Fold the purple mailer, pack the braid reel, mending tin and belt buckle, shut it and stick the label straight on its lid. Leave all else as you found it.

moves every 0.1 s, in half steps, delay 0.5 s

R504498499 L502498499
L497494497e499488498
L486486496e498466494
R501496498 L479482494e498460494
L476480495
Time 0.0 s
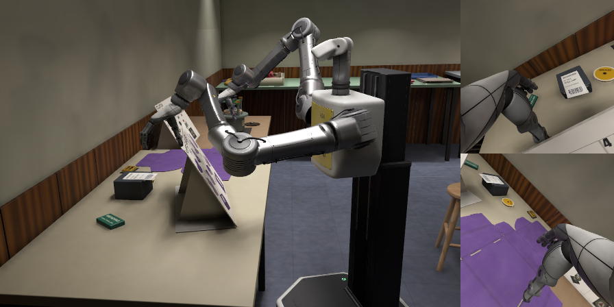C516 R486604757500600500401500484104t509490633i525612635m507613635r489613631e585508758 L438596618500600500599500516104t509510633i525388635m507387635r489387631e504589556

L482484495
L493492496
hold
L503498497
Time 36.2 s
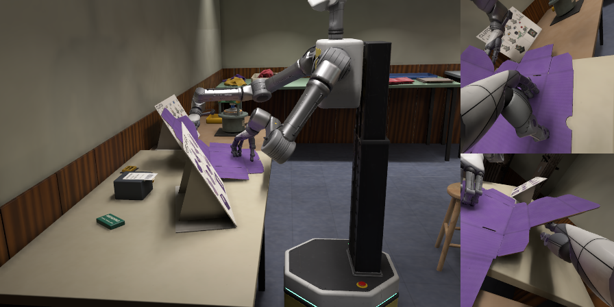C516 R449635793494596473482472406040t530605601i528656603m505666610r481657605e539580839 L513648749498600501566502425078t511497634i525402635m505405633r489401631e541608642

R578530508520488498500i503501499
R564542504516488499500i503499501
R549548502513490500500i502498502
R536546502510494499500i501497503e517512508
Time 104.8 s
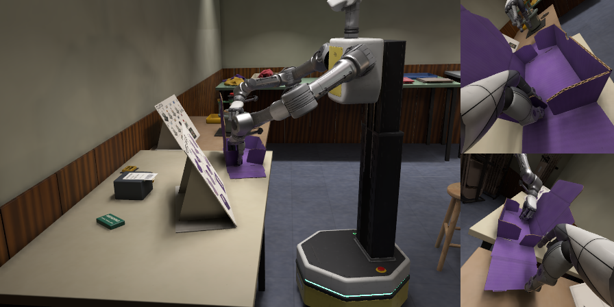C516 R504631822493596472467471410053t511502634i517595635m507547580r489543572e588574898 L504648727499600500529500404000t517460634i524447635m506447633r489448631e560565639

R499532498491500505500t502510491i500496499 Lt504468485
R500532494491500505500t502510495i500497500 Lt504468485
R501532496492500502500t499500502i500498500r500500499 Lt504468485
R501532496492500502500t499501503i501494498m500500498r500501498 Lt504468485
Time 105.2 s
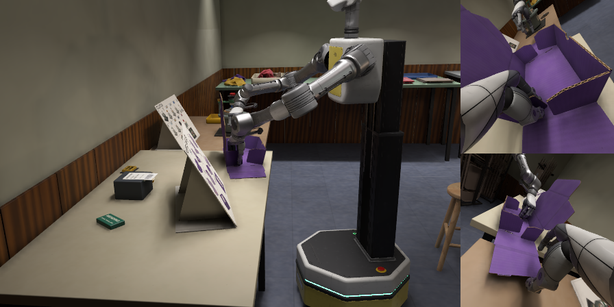C516 R503638825491593465468464412035t513513630i517581624m507547580r489543572e591580896 L504648727499600500529500404000t517460634i524447635m506447633r489448631e560565639

R501520496494500502500t499496500i500499500m500500501r501500500 Lt504468485
Rt501502496m500500501r500500501 Lt504468485
R499500498t501502497m500500501 Lt504468485
R499502498t501504498 Lt504468485
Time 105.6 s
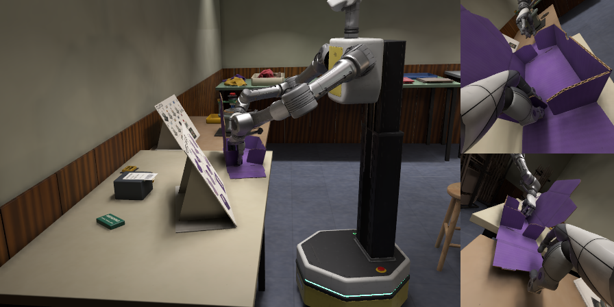C516 R503644824489591460469459414025t515521623i517577624m507547580r489543572e593587893 L504648727499600500529500404000t517460634i524447635m506447633r489448631e560565639

R499514498t501504500 Lt504468485
R499526498498500501500t500504499i500496499m500500499r500500499 Lt504468485
R499534496t500501500i500501500m500500501 Lt504468485
R500532494498500501500t500501500i500501500m500500501 Lt504468485
R502522485m500500501 Lt504468485
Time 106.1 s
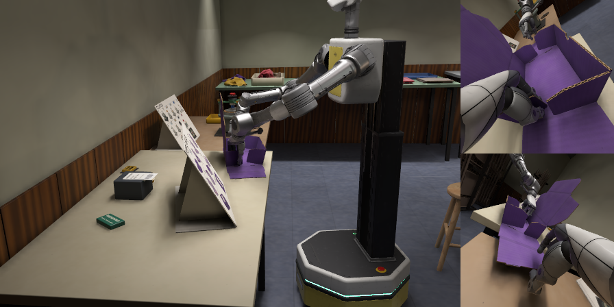C516 R503647824488590457470456415024t515521622i517576624m507547580r489543572e593590892 L504648727499600500529500404000t517460634i524447635m506447633r489448631e560565639

R501508475r500500501 Lt504468485
R501500466 Lt504468485
R502500464 Lt504468485
R501500475 Lt504468485
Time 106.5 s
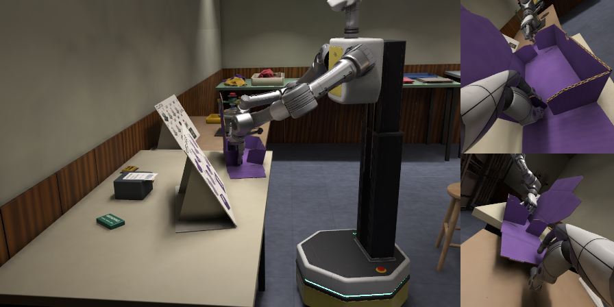C516 R503653823488589456470455416021t515524622i517576623m507547581r489543571e593594889 L504648727499600500529500404000t517460634i524447635m506447633r489448631e560565639

R501500489 Lt504468485
Lt504468485
Lt504468485
R500498500 Lt504468485
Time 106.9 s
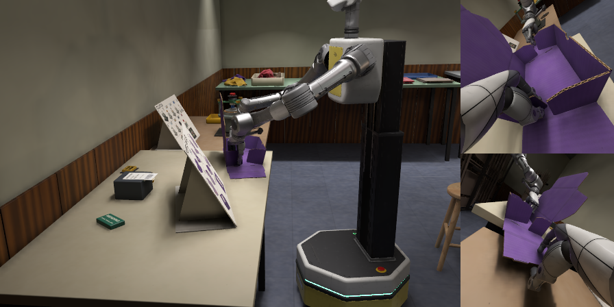C516 R503654817488589456470455416021t515524622i517577623m507547581r489543572e593595887 L504648727499600500529500404000t517460634i524447635m506447633r489448631e560565639

R499490498e498490507 Lt504468485
R501478496e497484511 Lt504468485
R500468494502500499500 Lt504468485
R500464492504500499500 Lt504468485
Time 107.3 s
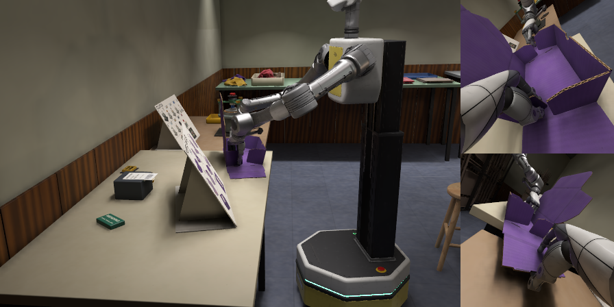C516 R504654816488589456470455416021t515524622i517577623m507547581r489543572e593595887 L504648727499600500529500404000t517460634i524447635m506447633r489448631e560565639

R499458490508500498500 Lt504468485
R500454485512500497500 Lt504468485
R500446479517500495500 Lt504468485
R501444475519500492500t500501500 Lt504468485
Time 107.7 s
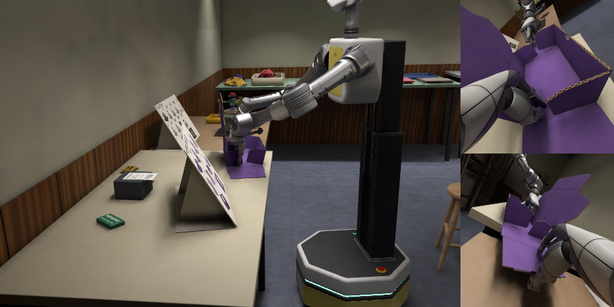C516 R504650816488589457470455416021t515524622i517577623m507547581r489543572e592593889 L504648727499600500529500404000t517460634i524447635m506447633r489448631e560565639

R501442466521500492500 Lt504468485
R501444460521500492500 Lt504468485
R501446454519500494500 Lt504468485
R502450451513500496500 Lt504468485
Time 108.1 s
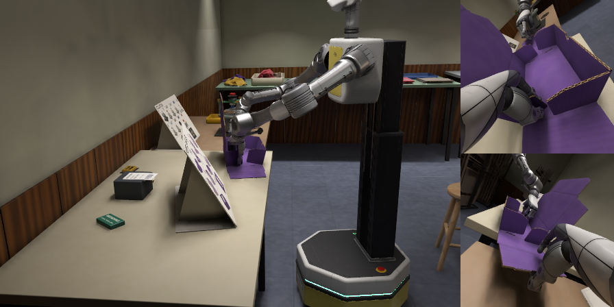C516 R504640813491593466468465412022t515524622i517577623m507547581r489543572e589585893 L504648727499600500529500404000t517460634i524447635m506447633r489448631e560565639

R504456451508500498500t501502499 Lt504468485
R502460451 Lt504468485
R503466453 Lt504468485
R502474456t500502500 Lt504468485
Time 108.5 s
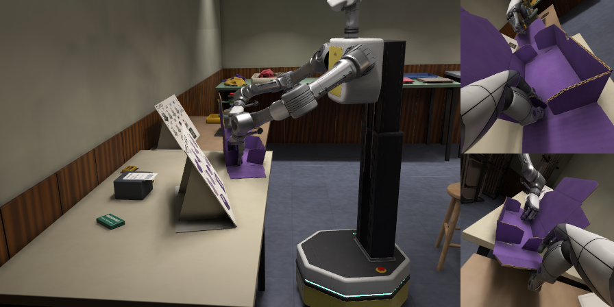C516 R505629806495598479467478408022t515524623i517577623m507547581r489543572e582576894 L504648727499600500529500404000t517460634i524447635m506447633r489448631e560565639

R502484470 Lt504468485
R501496489 Lt504468485
R498510515 Lt504468485
R496524537 Lt504468485
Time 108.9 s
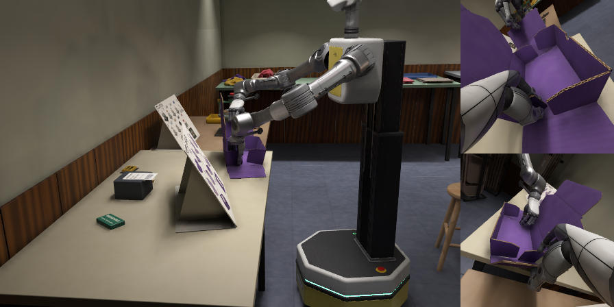C516 R505621796496598481467481408021t515524622i517577623m507547581r489543572e576575891 L504648727499600500529500404000t517460634i524447635m506447633r489448631e560565639

R496538551498500499500 Lt504468485
R496546557494500502500 Lt504468485
R496552556490500503500 Lt504468485
R496554551487500504500 Lt504468485
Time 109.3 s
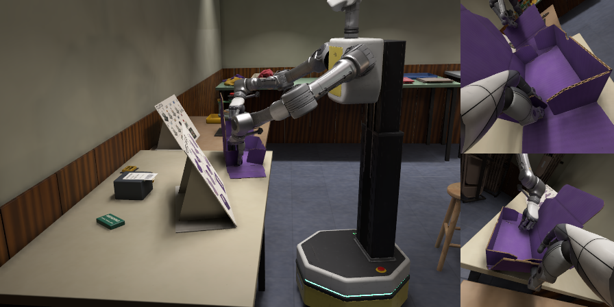C516 R505620795496598481467480408020t516525622i517577623m507547581r489543572e575576890 L504648727499600500529500404000t517460634i524447635m506447633r489448631e560565639

R497556545483500507500 Lt504468485
R497556538481500508500t500499500 Lt504468485
R499546540483500505500 Lt504468485
R498532544487500504500 Lt504468485
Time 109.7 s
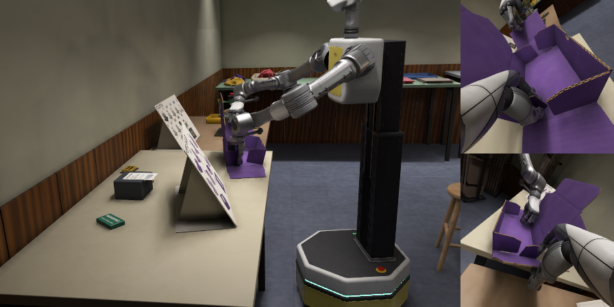C516 R504629806495597477467476409020t516525622i517577623m507547581r489543572e581576894 L504648727499600500529500404000t517460634i524447635m506447633r489448631e560565639

R499512554492500502500 Lt504468485
R500498563e517490514 Lt504468485
R508482577506496500500e516466527 Lt504468485
R520474584515492500500e518452532 Lt504468485
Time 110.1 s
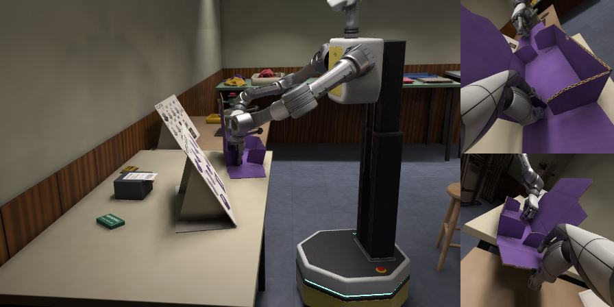C516 R504640814491593464469463412020t516525622i517577623m507547581r489543572e589583894 L504648727499600500529500404000t517460634i524447635m506447633r489448631e560565639

R523470577516492499500e517450530 Lt504468485
R520476561512492499500e513460523 Lt504468485
R511486536508496498500 Lt504468485
R504496513504498499500 Lt504468485
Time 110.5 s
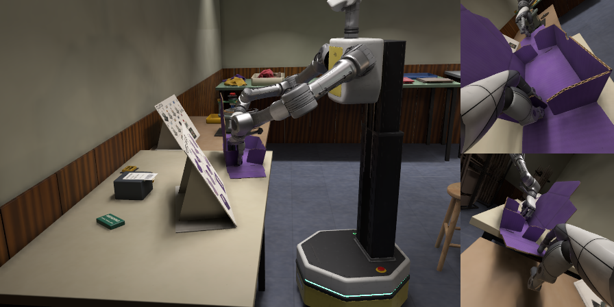C516 R505639830490592463471462412021t515525622i517577623m507547581r489543572e593582897 L504648727499600500529500404000t517460634i524447635m506447633r489448631e560565639

Lt504468485
Lt504468485
Lt504468485
Rt499498503i500504504m500500503 Lt504468485
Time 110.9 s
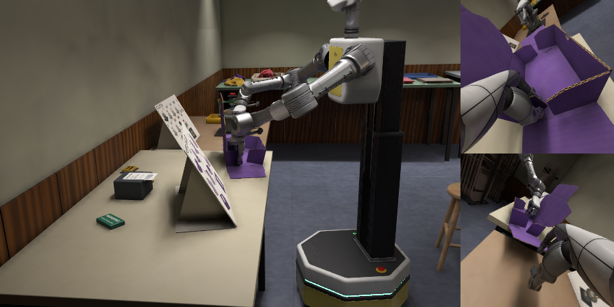C516 R508635841491595470474468409021t515525622i517577623m507547581r489543572e597573902 L504648727499600500529500404000t517460634i524447635m506447633r489448631e560565639

Rt497490509i501514510m499500518r500499512 Lt504468485
Rt495477512i502527512m498520542r499508538 Lt504468485
Rt494470508i506529507m499552549r498545557 Lt504468485
Rm501563535r498563546 Lt504468485
Ri505505500r501556521 Lt504468485
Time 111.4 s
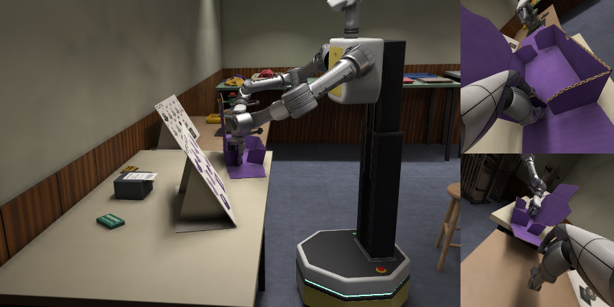C516 R508635841491595470474469409022t515524623i517578624m507547581r489543572e597573902 L504648727499600500529500404000t517460634i524447635m506447633r489448631e560565639

Rt499494499i503502500m501521501r502527503 Lt504468485
Rm500507499r501514499 Lt504468485
R499500498t500501500i501501500m500500499r500500499 Lt504468485
R496508495498498501500t501506501i500497500m500495500r500494499 Lt504468485
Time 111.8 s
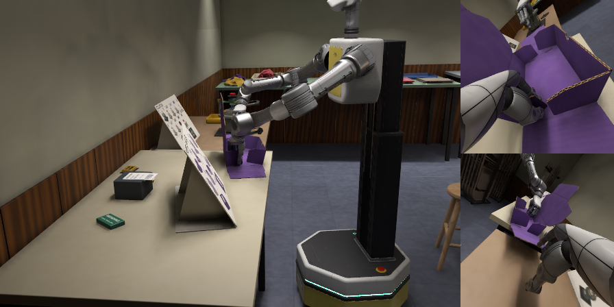C516 R508635841491595470474469409096t509494634i523611635m506600636r487591632e597573902 L504648727499600500529500404000t517460634i524447635m506447633r489448631e560565639

R493518492494494502500t501510501i500494500m500491500r500490499 Lt504468485
R491524490494492502500t502511500i500491499m500489500r500490500 Lt504468485
R493526490494494502500t502510500i500490500m500489500r500490500 Lt504468485
R495524485496496501500t502510500i500490500m500489500r500489500 Lt504468485
